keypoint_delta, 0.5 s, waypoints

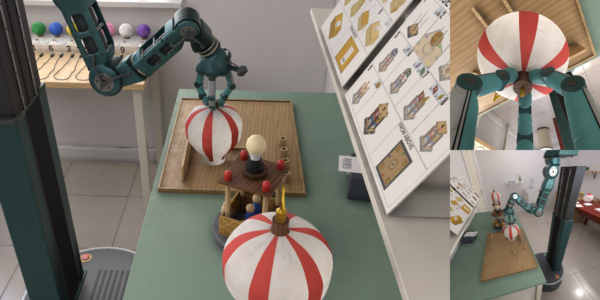R -25 640 1225, 0 100 0, -91 0 -41, 21, tips 0 -20 152, 13 7 152, -19 11 152. Base. Camera 838, 0 54 84, 100 -1 0

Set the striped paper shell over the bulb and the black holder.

R508465488489501494516501507t500512495i488493494m515489492 B500500500
